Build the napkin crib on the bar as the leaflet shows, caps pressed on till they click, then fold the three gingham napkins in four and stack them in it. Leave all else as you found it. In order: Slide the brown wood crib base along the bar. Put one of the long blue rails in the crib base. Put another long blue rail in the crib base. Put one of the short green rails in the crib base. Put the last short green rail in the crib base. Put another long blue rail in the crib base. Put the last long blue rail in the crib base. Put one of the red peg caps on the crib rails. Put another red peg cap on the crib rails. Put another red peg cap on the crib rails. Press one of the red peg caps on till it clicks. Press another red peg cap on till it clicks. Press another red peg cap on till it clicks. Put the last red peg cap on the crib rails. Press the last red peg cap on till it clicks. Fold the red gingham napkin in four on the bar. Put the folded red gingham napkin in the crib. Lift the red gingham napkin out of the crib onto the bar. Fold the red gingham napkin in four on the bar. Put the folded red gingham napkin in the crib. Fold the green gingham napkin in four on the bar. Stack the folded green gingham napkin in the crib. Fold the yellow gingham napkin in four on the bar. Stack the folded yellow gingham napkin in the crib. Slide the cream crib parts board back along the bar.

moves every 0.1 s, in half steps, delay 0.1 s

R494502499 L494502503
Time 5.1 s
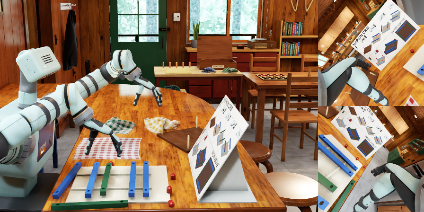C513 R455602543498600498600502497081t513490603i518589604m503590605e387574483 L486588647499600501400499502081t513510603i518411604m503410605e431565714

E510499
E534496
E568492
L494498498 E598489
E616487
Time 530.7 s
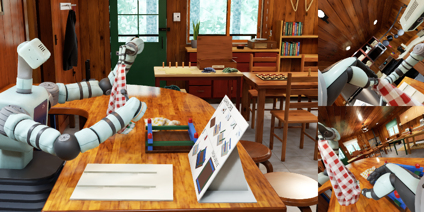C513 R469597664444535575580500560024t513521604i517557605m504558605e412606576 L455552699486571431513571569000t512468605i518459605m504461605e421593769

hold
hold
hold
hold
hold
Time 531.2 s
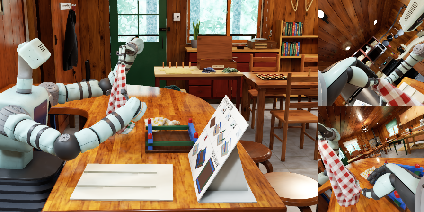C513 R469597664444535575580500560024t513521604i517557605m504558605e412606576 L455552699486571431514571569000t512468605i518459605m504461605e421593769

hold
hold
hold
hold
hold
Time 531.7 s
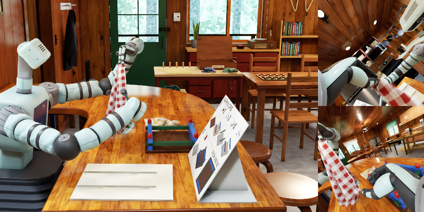C513 R469597664444535575580500560024t513521604i517557605m504558605e412606576 L455552699486571431514571569000t512468605i518459605m504461605e421593769

hold
hold
R481498508
hold
R481498506
hold
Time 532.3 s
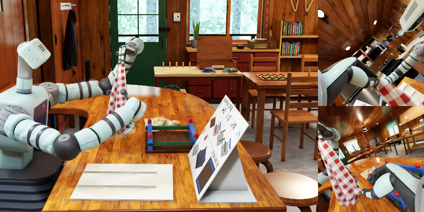C513 R469597665444535575580500560024t513521604i517557605m504558605e412606576 L455552699486571431514571569000t512468605i518459605m504461605e421593769

hold
hold
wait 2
R483498508e522488533
Re521472527
Re521468527
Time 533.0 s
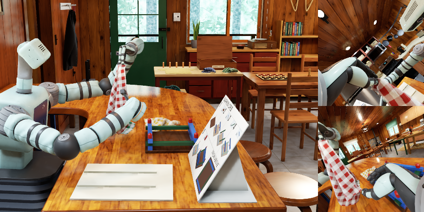C513 R468597665444535575580500560024t513521604i517557605m504558605e412605575 L455552699486571431514571569000t512468605i518459605m504461605e421593769

Re522478531
hold
hold
hold
R480506516498494500500
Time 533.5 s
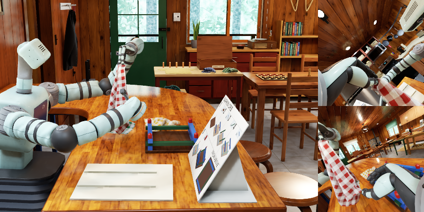C513 R468597665444535575580500560024t513521604i517557605m504558605e411598573 L455552699486571431514571569000t512468605i518459605m504461605e421593769

R479510524498492500500
R480512532498490498500e540534564
R481514538498488498500e543542574
R481516540498486498500e541540578
R477514539499486496500e537536577
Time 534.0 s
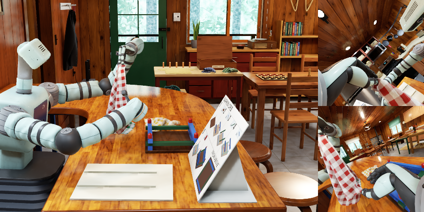C513 R468600669441536572577501563024t513521604i517557605m504558605e414602578 L455552699486571431514571569000t512468605i518459605m504461605e421593769

R475516539499486496500e535534577
R475514539499486496500e531528576
R474510533e529522570
R475502525501490496500e523514561
R474498515e520506553
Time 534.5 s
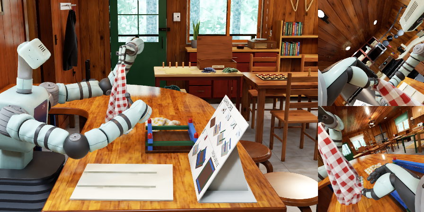C513 R468605677435537567572501569024t513521604i517557605m504558605e418610587 L455552699486571431514571569000t512468605i518459605m504461605e421593769

Re517502544
R473494509
hold
hold
hold
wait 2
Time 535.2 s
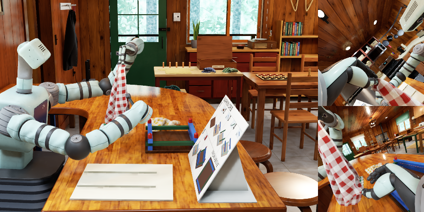C513 R468605678435537566571500570024t513521604i517557605m504558605e418611589 L455552699486571431513571569000t512468605i518459605m504461605e421593769

hold
Re517490538
Re516476530
R473494509e517466528
R473496509498494498500e516466530
R470498510e518478536
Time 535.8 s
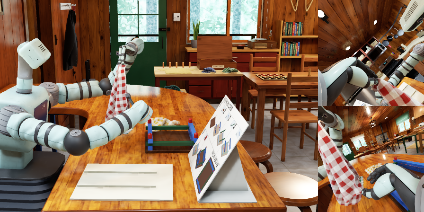C513 R468605678435537566571500570024t513521604i517557605m504558605e418606587 L455552699486571431513571569000t512468605i518459605m504461605e421593769

hold
hold
hold
R468498514
R464498516
R462500517500494498500e515524540
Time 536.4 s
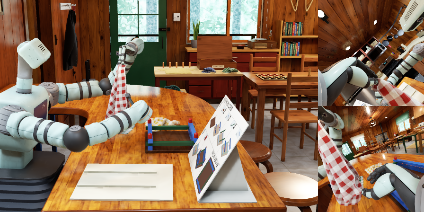C513 R468605678435537566571500570024t513521604i517557605m504558605e418602586 L455552699486571431513571569000t512468605i518459605m504461605e421593769

R459500521e517528542
R459500521e515526540
R459500519500496498500e513524538
R461500519e513524538
R464502518e513522538
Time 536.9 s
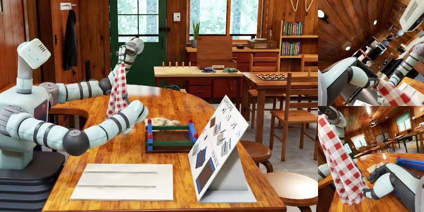C513 R463606681435538566571500570024t513521604i517557605m504558605e417606585 L455552699486571431514571569000t512468605i518459605m504461605e421593769

R470500514e513520538
R476498511500498500500e515518540
R481500508
R483498504500498498500
hold
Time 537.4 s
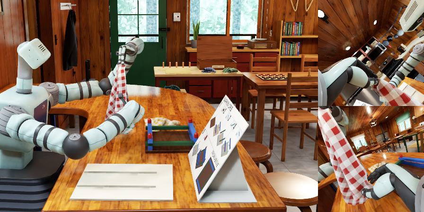C513 R460607684435537566571500570024t513521604i517557605m504558605e417609586 L455552699486571431514571569000t512468605i518459605m504461605e421593769

hold
hold
Rt500504500i500495500m500495500
Re515516540
Rt500504500i500495500m500495500
Rt500504500i500494500m500495500
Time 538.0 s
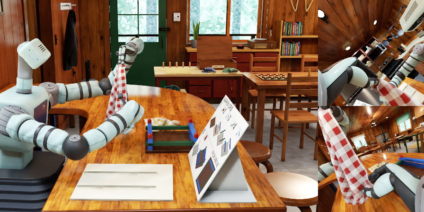C513 R459606684435537566571500570017t513524604i517553605m504554605e417610586 L455552699486571431514571569000t512468605i518459605m504461605e421593769

Rt500504500i500495500m500495500
Rt500504500i500494500m500495500
Rt500504500i500494500m500495500
Rt500504500i500494500m500495500
Rt500504500i500493499m500494500
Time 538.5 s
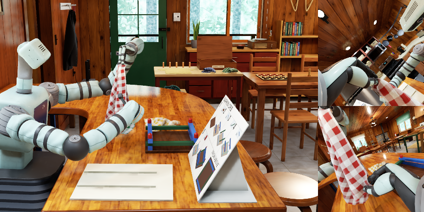C513 R460606684435537566571500570004t513529604i517545606m504547606e417611586 L455552699486571431514571569000t512468605i518459605m504461605e421593769

Rt500504500i500493498m500494500
Rt499505500m500494499
Rt500506499m500494499
Rt500509497i499494498m500496498
Rt502520492i498487494m501493496
Rt503530486i497480490m501490494
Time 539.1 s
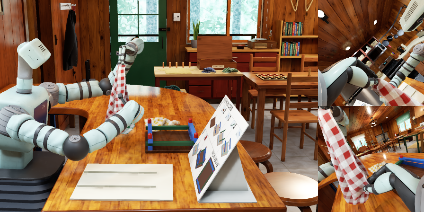C513 R460606684435537566571500570000t513530605i518542605m503541606e417611586 L455552699486571431514571569000t512468605i518459605m504461605e421593769

Rt504531485i497480489m501489494
hold
hold
Rt504529485
R488500502
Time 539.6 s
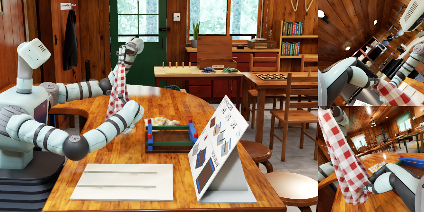C513 R460606684435537566571500570000t513533605i518540605m502540606e417611586 L455552699486571431514571569000t512468605i518459605m504461605e421593769

hold
hold
hold
hold
hold
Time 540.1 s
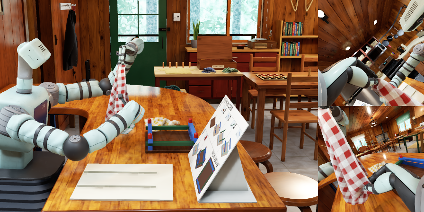C513 R460607684435537566571500570000t513534605i518540605m502540606e417611586 L455552699486571431514571569000t512468605i518459605m504461605e421593769

hold
hold
hold
hold
hold
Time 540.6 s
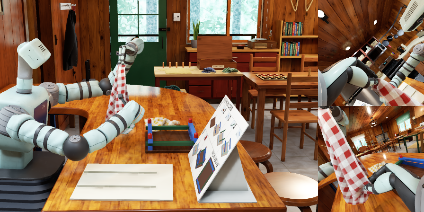C513 R460607684435537566571500570000t513534604i518540605m502540606e417611586 L455552699486571431514571569000t512468605i518459605m504461605e421593769

hold
hold
hold
hold
hold
hold
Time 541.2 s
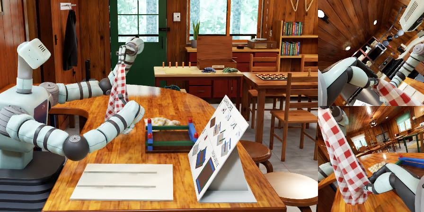C513 R460607684435537566571500570000t513534605i518540605m502540606e417611586 L455552699486571431514571569000t512468605i518459605m504461605e421593769

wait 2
R484492498497498496500 L486500498502498498500
R481486490491500491500e511498526 L486502502504494499500e511500475
R480480483487502488500e509496521 L485504506506488499500e511504477
R481478477486502486500 L487506508508484499500e506504487
R481476475484502486500 L487506508508484499500e505498491
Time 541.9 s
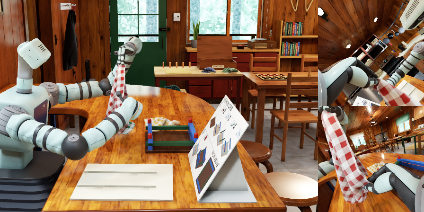C513 R459605681438544565573500569000t512535604i518540605m503540606e417609584 L455553700490573432510569572000t512468605i518459605m504461605e420594770

R481476475484502486500 L487504510508484499500
R483476476484502486500 L487504510508484499500
R485476476484504484500 L489506511508484499500
R487476476484504484500 L489506511508484499500
R487478474484504486500 L489506509508482501500
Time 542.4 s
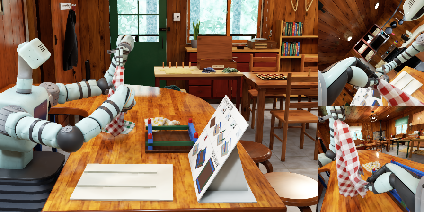C513 R457599674447561559575500566000t512536604i518540605m503539605e414599578 L453555703500578438498562578000t513468605i518459605m504461605e417593776

R487476474484504486500t504525487i497480489 L489504509508482501500
R487476474484504486500 L489504511508484499500
R487478474484504486500 L487504510508484499500
R487478476484504486500 L487506508508484501500
R483476478484504486500 L485508506508484501500m500509494
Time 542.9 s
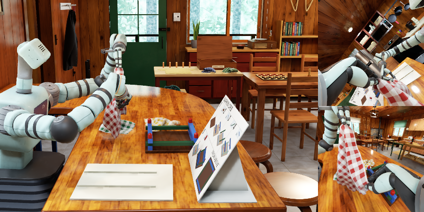C513 R455593667459576550577500563000t512537604i518541605m503539605e410589573 L451557705510583446485555582000t513468605i518459605m504461605e412591783

R478476479484504486500 L483512504510484503500t504470485i497519490
R474476483486504486500 L479512503509486505500
R473476487486504484500 L478512501510486503500
R471476488484502484500 L478514501510486503500
R471476488484502486500 L478514501509486505500
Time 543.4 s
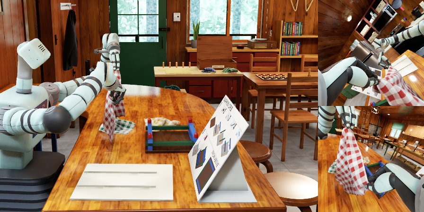C513 R450588661472588539580499560000t512537603i518541605m503539605e405580570 L448561706514588456472547584000t512468605i518459605m504462605e407588788

R471476486486504486500 L478514501509486505500
R471476488486504486500 L478514501509486505500
R471476488486504486500 L478514501509486505500
R469476488486504486500 L478514501511486505500
R470476486484504484500 L478514501511486505500
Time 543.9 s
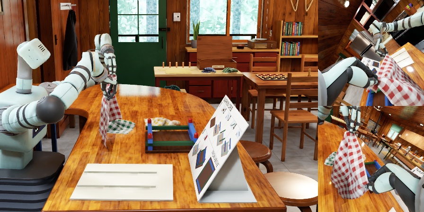C513 R444582657486596526581496558000t512537603i518541605m503539605e401571569 L443566707515593467458536583000t512467605i518459605m504462605e402583792

R469476488484502484500 L478514499510486503500
R469476488486502486500 L478512499510486503500
R471478488486504486500 L478512501509486505500
R475480491485504488500 L480512501507488505500
R477482491489502489500 L484510500508490503500m501510494
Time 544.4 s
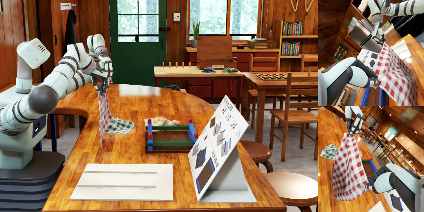C513 R437576653501599512583493556000t512538603i518542605m503539605e395563568 L438571707514597479445526580000t512467605i518459605m503461605e398577793

R483486494493500491500 L488506500506492503500
R487490494495500495500 L490502501504494502500
L492500501
Li497520489
R494498499500500500500 Lm501513492
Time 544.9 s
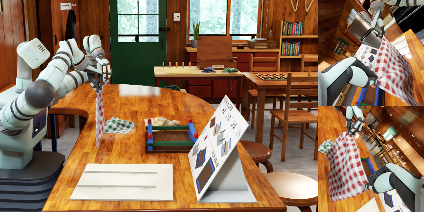C513 R434573651507600505583491555000t512538603i518543606m503539605e393559569 L436573707512598484439520577000t511466605i518459605m503458607e397575793

hold
hold
hold
hold
hold
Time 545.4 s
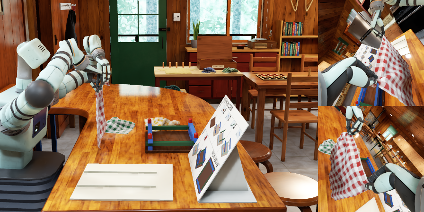C513 R434573651507600504583492555000t512538603i518543606m503539605e393559569 L436573707512598484439520577000t511466605i518459605m504458607e397575793

hold
hold
hold
hold
hold
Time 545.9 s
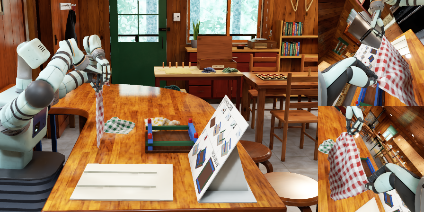C513 R434573651507600505583492555000t512538603i518543606m503539605e393559569 L436573707512598484439520577000t511466605i518459605m504458607e397575793

hold
hold
hold
R482498500500496500500 L484498500502504500500
R468498500500494502500 L468498496504508502500
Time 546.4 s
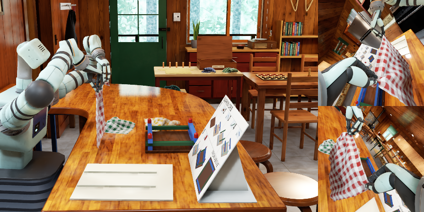C513 R434573651507600505583492555000t512538603i518543606m503539605e393559569 L436573707512598484439520577000t511466605i518459605m504458607e397575793

R452498500498494504500 L453496490507510505500
R441500503497492506500 L443498489509512505500
R437502502497490506500 L439500490509512505500
R437506502498488504500 L438502494509510505500
R437506504498488504500 L438504498509510507500
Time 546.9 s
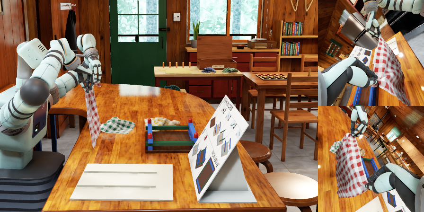C513 R423574651504600502580495560000t512538603i518542606m503539605e389557567 L424574706508599490445513583000t511466605i518459605m504458607e396571793

R437506504499490504500 L438506498507510507500
R439508504499490506500 L438508498507508507500
R441512505497490506500 L442512499509508505500
R459526503 L458524499507506505500
R482540502500500502500 L480538499503506504500
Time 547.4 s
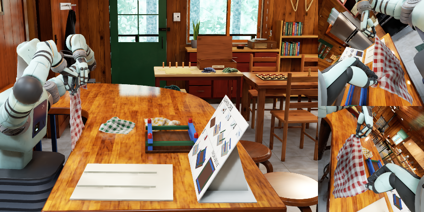C513 R407577652501600500574499567000t512539603i518542606m503539606e385555565 L409577706502600498451503587000t511466605i518459605m504458607e392566793

R506546503500504502500 L506544499502504502500e537550497
R526546503500508502500 L524544499e543556491
R536542503502508502500 L534540498e541556493
R538538501502510500500 L538538499
R536536499500510500500 L539536497
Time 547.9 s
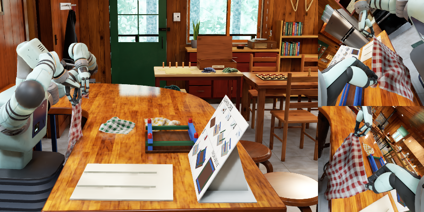C513 R411589652500600500577500563000t512539603i518542606m503539606e388559564 L412588706500600500452500588000t511466605i518459605m504458607e395573794

R536536501500510500500 L539534497
R538536501502510500500 L538536499
R540538501502512500500 L538536499
R540538501500512498500 L541536497
R538538501500512498500 L541536497500502500500
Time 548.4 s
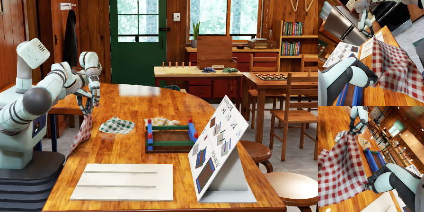C513 R423599652499600500584501555000t512539603i518542606m503539606e393565565 L424599705500600500453500588000t511466605i518459605m504458607e399582794

R538536501500512500500 L540538499
R540538501502512500500 L540536499
R540538501502510500500 L540536499498502498500
R538538501500512498500 L541536497
R538538501500512498500 L539536497
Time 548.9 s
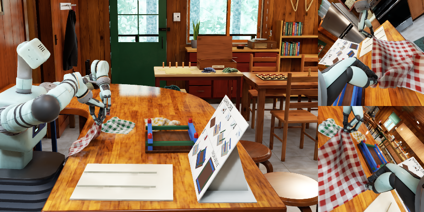C513 R435609651499600500589501545000t512539603i518542606m503539606e399571567 L437609705499600500454500589000t511466605i518459605m504458607e403591792

R538540501500512500500 L538536499e535558466
R538538501500512500500 L540536499500502498500
R540538501502512500500 L540536499
R540538501502512498500e537560523 L541536497
R538540501500512498500e535556523 L541536497
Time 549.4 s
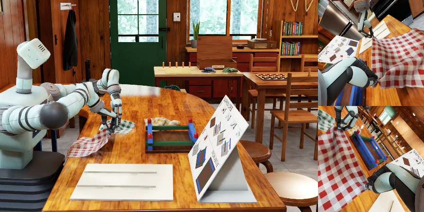C513 R448619651499600500594501535000t512539603i518542606m503539606e404578569 L449619705500600500455500589000t511466605i518459605m504458607e407601789

R538540501500512500500e535554527 L538536499
R538538501500512500500e531550524 L538534499500502500500
R540538499500512500500 L540534499
R542534499500512498500 L543532497500504498500
R540532501500512498500 L543532497500506498500
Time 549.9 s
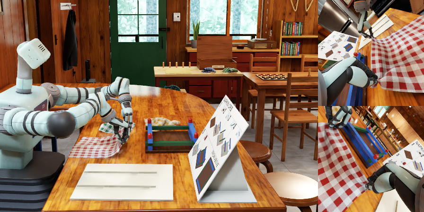C513 R460630651499600500597501524000t512539603i518542606m503539606e409586573 L461630704499600500456499590000t511466605i518459605m504458607e410609784

R538534501500512500500 L540532499500506498500
R524536501500510500500 L524532499498504498500
R506536501 L508534501
R494528501500502498500 L498528502500500498500
R492520501 L494516499
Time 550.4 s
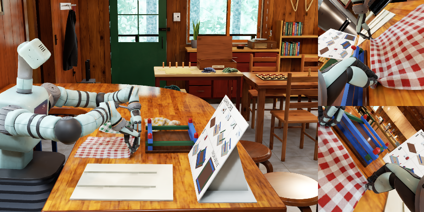C513 R469639650499600499599501516000t512539603i518542606m503539606e413592577 L470639704499600500460500592000t510466605i518459605m504458607e412616780

L494510499
R496504501
hold
hold
hold
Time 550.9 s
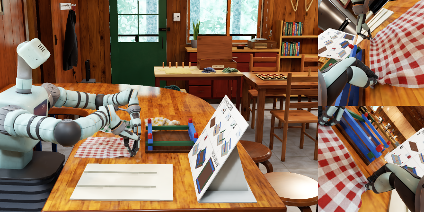C513 R469642650500600499599500515000t512539603i518542606m503539606e413594577 L470642704500600500461500592000t510466605i518460605m504459606e411617780

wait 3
L498500500500500500500e520472482
Le521438491
L498500502500500500500e522430489
R494500501 L496500499e523434481
Le521438476
